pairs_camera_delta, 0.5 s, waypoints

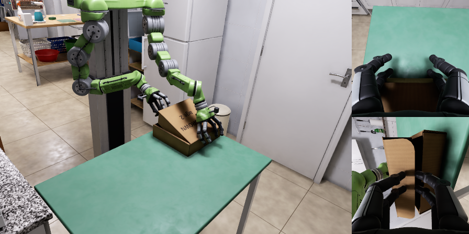R -59 -40 1386, 64 69 -33, -36 65 67, 18, tips 18 -17 146, 18 17 147, -18 17 147, -18 -17 147. L 180 98 1265, 36 93 6, -68 31 -67, 79, tips 19 48 147, 18 -48 147, -18 -48 146, -18 48 147. Base. Camera 747, 7 -87 -48

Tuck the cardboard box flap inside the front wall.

R: position x=+3 y=+6 z=-1 rotation rx=+0.1 ry=+0.0 rz=+0.2 thumb thumb_x=+0 thumb_y=-1 thumb_z=+1 index index_x=+0 index_y=+0 index_z=+0 middle middle_x=+0 middle_y=+0 middle_z=+0 ring ring_x=+0 ring_y=-2 ring_z=+1 | L: position x=+0 y=+0 z=+0 rotation rx=+0.0 ry=+0.1 rz=+0.0 grip=+1 thumb thumb_x=+0 thumb_y=+0 thumb_z=+0 index index_x=+0 index_y=+0 index_z=+0 middle middle_x=+0 middle_y=+0 middle_z=+0 ring ring_x=+0 ring_y=+0 ring_z=+0 | base forward=+0 left=+0 turn_left=+0.0
